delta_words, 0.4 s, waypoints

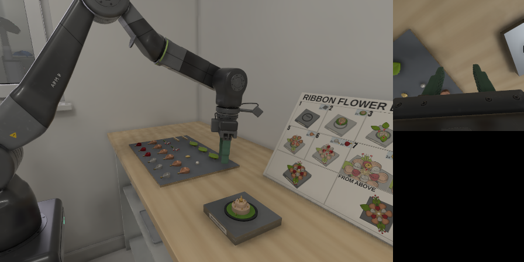R 81 261 655, -7 100 -1, 1 -1 -100, 52. Base. Camera 346, 0 27 96, 100 1 0

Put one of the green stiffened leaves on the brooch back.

R left 12 away 120 tipnear 1 cw 42 tipright 3 B500500500
